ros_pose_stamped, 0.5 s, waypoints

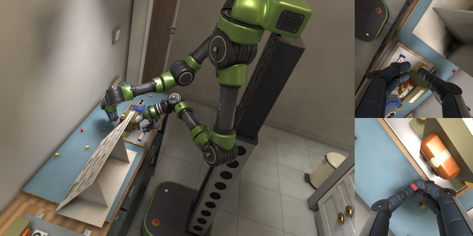R 557 23 68, -7 -17 -98, -84 54 -3, 0, tips 0 -8 145, 12 10 147, -12 4 145. L 360 98 143, 34 0 -94, 80 53 29, 13, tips 0 15 146, 12 -15 147, -12 -14 147. Base. Camera 132 1035 1021, 6 -78 -62, -95 -24 21
right_pose: {position: {x: 0.5566, y: 0.0227, z: 0.0676}, orientation: {x: 0.477, y: -0.874, z: 0.058, w: 0.073}}
right_gripper: {position: 0.0000}
right_thumb: {thumb_x: 0.0000, thumb_y: -0.0077, thumb_z: 0.1452}
right_index: {index_x: 0.0115, index_y: 0.0102, index_z: 0.1471}
right_middle: {middle_x: -0.0115, middle_y: 0.0043, middle_z: 0.1451}
left_pose: {position: {x: 0.3603, y: 0.0984, z: 0.1427}, orientation: {x: 0.479, y: 0.861, z: 0.083, w: 0.151}}
left_gripper: {position: 0.0129}
left_thumb: {thumb_x: 0.0000, thumb_y: 0.0155, thumb_z: 0.1456}
left_index: {index_x: 0.0115, index_y: -0.0147, index_z: 0.1466}
left_middle: {middle_x: -0.0115, middle_y: -0.0142, middle_z: 0.1466}
base: {forward: 0.0000, left: 0.0000, turn_left: 0.000}

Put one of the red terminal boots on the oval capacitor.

right_pose: {position: {x: 0.5022, y: -0.0643, z: 0.1439}, orientation: {x: 0.477, y: -0.874, z: 0.058, w: 0.074}}
right_gripper: {position: 0.0004}
right_thumb: {thumb_x: 0.0000, thumb_y: -0.0042, thumb_z: 0.1435}
right_index: {index_x: 0.0115, index_y: 0.0045, index_z: 0.1451}
right_middle: {middle_x: -0.0115, middle_y: 0.0040, middle_z: 0.1449}
left_pose: {position: {x: 0.3601, y: 0.0982, z: 0.1428}, orientation: {x: 0.479, y: 0.861, z: 0.084, w: 0.151}}
left_gripper: {position: 0.0131}
left_thumb: {thumb_x: 0.0000, thumb_y: 0.0157, thumb_z: 0.1457}
left_index: {index_x: 0.0115, index_y: -0.0148, index_z: 0.1469}
left_middle: {middle_x: -0.0115, middle_y: -0.0142, middle_z: 0.1469}
